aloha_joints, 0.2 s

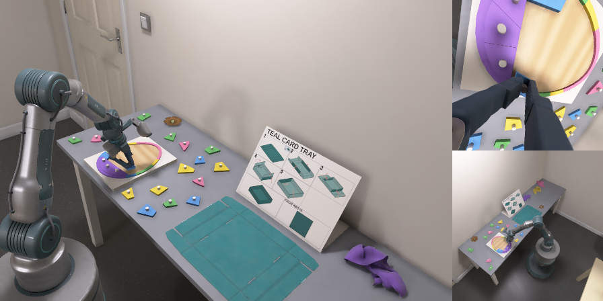R joints -10 22 115 -18 28 135, 567 58 819, 28 -10 -96, 90 -33 29, 11. Torso joints 21. Base. Camera -430 -756 1768, 76 29 -57, 39 -92 5
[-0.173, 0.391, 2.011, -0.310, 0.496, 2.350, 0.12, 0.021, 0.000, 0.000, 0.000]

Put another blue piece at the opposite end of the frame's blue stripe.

[-0.175, 0.396, 2.011, -0.313, 0.491, 2.355, 0.08, 0.021, 0.000, 0.000, 0.000]
